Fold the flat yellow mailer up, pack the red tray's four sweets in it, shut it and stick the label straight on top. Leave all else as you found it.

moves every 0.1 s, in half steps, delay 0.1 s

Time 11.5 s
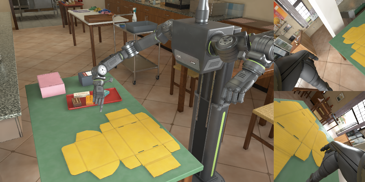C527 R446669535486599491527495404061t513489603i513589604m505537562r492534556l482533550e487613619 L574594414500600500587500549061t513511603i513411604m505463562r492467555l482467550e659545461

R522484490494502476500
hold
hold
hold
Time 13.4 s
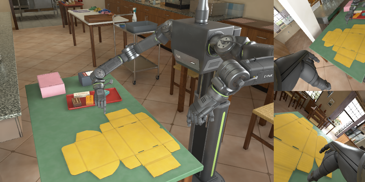C527 R451673532504599487523487404044t513500605i513577604m505536562r492534556l482533550e488616615 L550614417519596519598479505044t513499605i513422606m505463562r492466555l482467550e635568432

R502538504t500511490i500491493 L419604548511544521500t500501493m500500501r500500501l500500501
R501536502t500505499i500497500r500500499l500500499 L427604551507540526500t500497491i500502493
R501536502t500499499i500501499r500500499 L435600551501534531500t500497493i500504494
R501536502t500503498i500497499r500500499 L440600553497530533500t500495493i500504494
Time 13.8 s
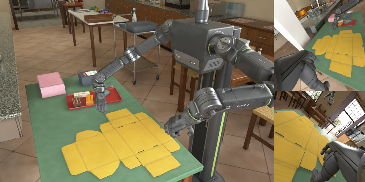C527 R451680532503599486524486404027t513511592i513566592m505537562r492534556l482533550e489619613 L535633424515596523597490476041t513497599i513424599m505464563r492466556l482467550e622587428

R503536501t501508497i501492498r500500501 L443600554492526532500t500494494i500504494
R501536502t500506498i500499499r500500501 L443600554489524531500t500495496i500504496
R501538502t500509498i501492498m500500498r500500499l501500499 L439600551487524527500t500495498i500505498
R501538502t500501500i500497500m500500501r500501500l500500501 L436600550486526524500t500496500i500505500e442574522
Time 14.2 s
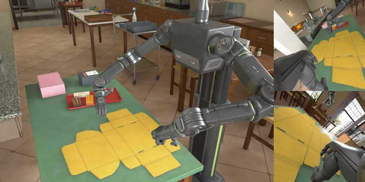C527 R451686532503599486523486404020t514516591i514562591m505537562r492534556l482533550e491622610 L524651433501598519591507460031t513491591i513430592m505463562r492466556l482467550e615600429

R501538502m500500501r500501500 L431602549487528518500t500495500i500505500
R501534502t501500500i500500501m500500501r500500501l500500501 L426602549488532516500t501495500i501505500
R501524502t500501500i500498500 L423604546490534510500i501505500
Rt500508498i501491497m500500498r500500498l501500498 L424606544490534507500i501505500
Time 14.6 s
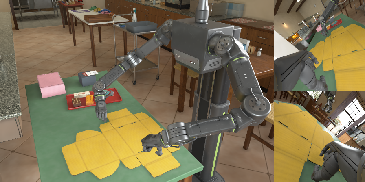C527 R451693532503599486523486404017t514518591i514559591m505537563r492534555l482533550e492625606 L511669441492599513582514444023t513485591i513436591m505463562r492466556l482467550e604613434

Rt500501500i500498500m500500499r500500499l501500500 L437614534491528505500i500503500
R504500503i500502501m500500501 L452616526495520503500t500499500
R504506503m500500501r500500501l500500501 L474592514496510502500t500498500
R503514501 L490558507t500498499i500502499
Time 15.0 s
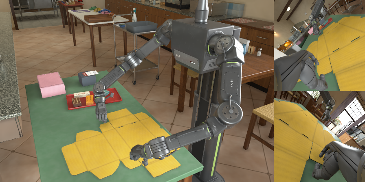C527 R451695532503599486523486404012t514521590i514556591m505537562r492534555l483533550e492625605 L499689447491599511570514430018t514483591i514441591m505463562r492466556l482467550e585624444

R503518501 L501530502t500495498i501506498m500500498r500500498l501500498
R503516501 L504516498t500499500i500501500m500500499r500501500l501500500
L502508499i500498501m500500501r500500501
R503504501500498500500 Lm500500501r500500501l500500501
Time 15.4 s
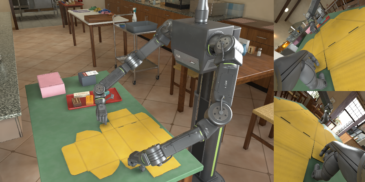C527 R451697533503599486523486404014t514520590i514558592m505537562r492534555l482533550e493626604 L498697448490599510569514429013t514479589i515444590m505463561r492466555l482467549e580627448

hold
Lt500502502
Rt500499502i499501500
L502504499
R502502495t501499502 L497504504
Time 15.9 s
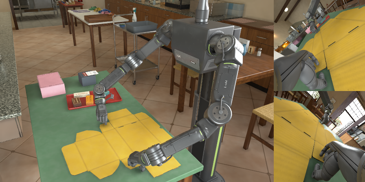C527 R451697533503599486524486404014t514520590i514559592m505537562r492534555l482533550e493626603 L498697448490599509569513429015t514479589i514441591m505463562r492466556l482467550e579627448

R505502484t501498502 L491502512t500502502
R508502477 L485502519t500502503
R510502476 L485502522
R510498481 L490498519
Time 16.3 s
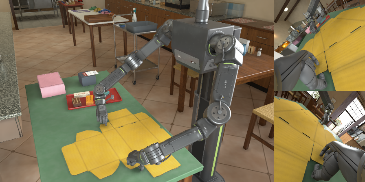C527 R452697530503599486524486404016t514519591i514559592m505537562r492534555l482533550e492626602 L496697450491599509569513429016t514481590i514441591m505463562r492466556l482467550e579627449

R508492489 L494492515
R506482494 L499482510
R506472494t501501500 L498474508
R507462492497500499500t501503499e492486518 L497462511504500503500t502497499e509486484
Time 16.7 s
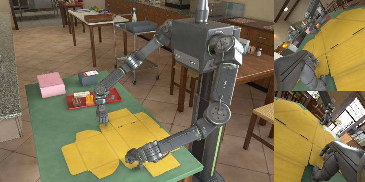C527 R453696529503599487524486404018t514517593i514559592m505537562r492534555l482533550e492626602 L495695452491599509569513429020t513484593i514441591m505463562r492466556l482467550e579627449

R511452487493500499500t501504498e492486518 L497452515505500504500t502495498
R515446478487502498500t501505497e493488517 L490444524509500509500t502494497
R522440465482500496500t501507497 L485440535514500513500t502492496
R529444453478500494500t501508497 L475444550518500516500t502491496
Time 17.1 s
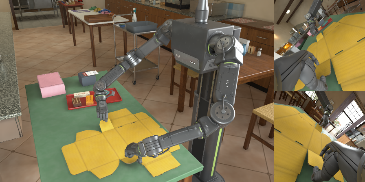C527 R454688526504598483524482405020t513515592i514559592m505537562r492534555l482533550e491624606 L494687454488598512568517429021t513486593i514441591m505463562r492466556l482467550e581625445

R536452437474500494500t502508497 L468454563521500518500t503490496
R541470428473500492500t502508498 L460470574522500520500t503491498
R543488424470500491500t502506500 L458488577522500520500t502493500
R542506427470500491500 L459506576522500520500
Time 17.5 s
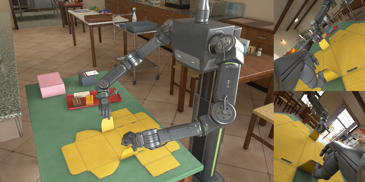C527 R460679516508595469523468408011t515524587i514559592m505537562r492534555l482533550e492625606 L488679464477595523565532431010t515475587i514441591m505463562r492466556l482467550e582626447

R542520430469500494500t500499503 L464520572522500520500t500501502
R537532439472500495500t500497502 L471532564520498521500t500503502
R532540451477500494500t500496502 L477540554518498517500t500504502
R522542465482502496500 L486542537513498511500t499504502
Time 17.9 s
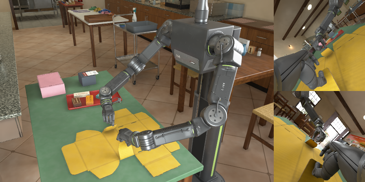C527 R466683504512588453522452415011t515524589i514559592m505537562r492534555l482533550e498632598 L481683476467588535561548437011t515476589i514441591m505463562r492466556l482467550e578633455

R515538481t500496502 L493538520506500506500t499504502
R506532494 L498532508502500504500
R503526501t499497501 L501528502t499503501
R501518502 L503520501
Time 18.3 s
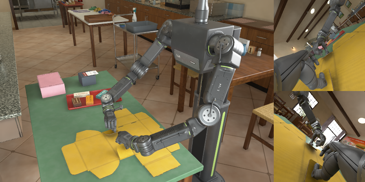C527 R468689500513584448520446418015t515520591i514559592m505537562r492534555l482533550e502635591 L479689480463585538559553439014t515479591i514441591m505463562r492466556l482467550e574636462

Rt499498500 Lt499502500
R498492505503500501500 L503490496497500499500
R496468509505500502500 L506470490495500496500
R491450521511500503500e474480548 L512450480493500492500
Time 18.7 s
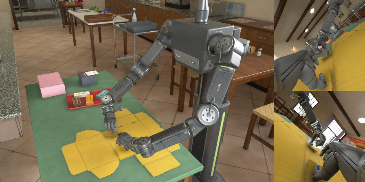C527 R468690500513585449520447418016t514519591i514559592m505537562r492534555l482533550e502636589 L480690479463585538559552438016t514481591i514441591m505463562r492466556l482467550e573636463

R484438534514500504500e466470559 L521438468490500490500t500501500e535474443
R478442548515498503500t500501500e464464560 L528440455488500491500e535468438
R472454558515498503500 L532452446487500489500t501499500
R471466559518500504500 L533466443489500488500
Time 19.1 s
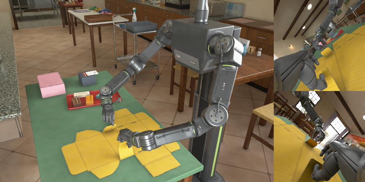C527 R465681507510589456522455414017t514519591i514559592m505537562r492534555l482533550e497631599 L483681473468589532562545435017t514482591i514441591m505463562r492466556l482467550e579632455

R470474557520500503500 L531474444488500486500t500499500
R493482563521500505500 L550482462485500485500
R535488577518500504500 L583488489486500487500
R574498590516500505500 L614498513487500489500
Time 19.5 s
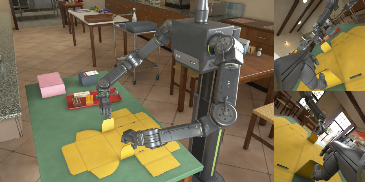C527 R461677518508594467523466409016t514519591i514559592m505537562r492534555l482533550e493626608 L490677464476594524565534432016t514481591i514441591m505463562r492466556l482467550e584627447

R595508596514500504500e528470610 L632506526490502490500
R599520599513498502500 L636518529490502490500e607468472
R594532599512498501500 L634530525493502490500e600464478
R589540597512500501500 L630540523493500490500
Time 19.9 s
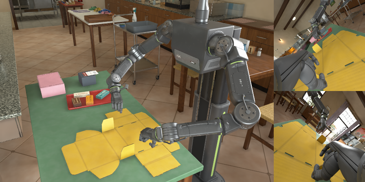C527 R476679535505597475523474406016t514519591i514559592m505537562r492534555l482533550e498621627 L513679468482597517567525430016t514481591i514441591m505463562r492466556l482467550e603623441

R588542596512500501500 L630542523493500490500
R586554592513500502500 L623554522491502491500
R579570582513498502500 L612570521491502491500
R558574562513498502500 L583574514493500490500
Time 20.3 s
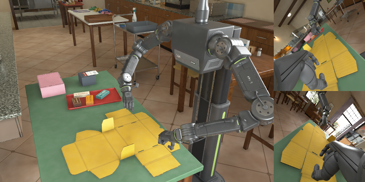C527 R491687551504598482523481405016t514519591i514559592m505537562r492534555l482533550e504615641 L535687472487598513568518429016t514481591i514441591m505463562r492466556l482467550e619616439

R531562533 L546562509
R513540511 L518540504498500496500
R504520503
L501506502
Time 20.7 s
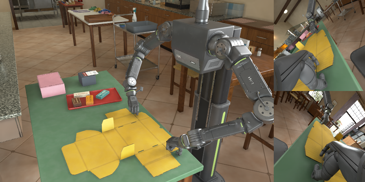C527 R496697557503599486524486404016t514519590i514559592m505537562r492534555l482533550e508616643 L543697473490599510569514429016t514480590i514441591m505463562r492466556l482467550e623617441

hold
Lt501500501
hold
R502502499 L499502503
R504502495 L495502512
R508502489t501499501 L491502521
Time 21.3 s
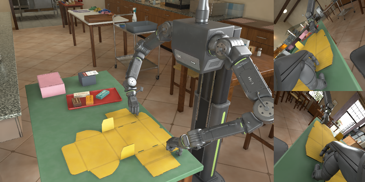C527 R496697557503599487524486404015t513520590i514559592m505537562r492534555l482533550e508616642 L543697473491599510569514429015t514480590i514441591m505463562r492466556l482467550e623618441

R512504484 L487502527
R511502483 L488500525
R509494486t502500502 L493494517
R507486492 L497486511t502501502
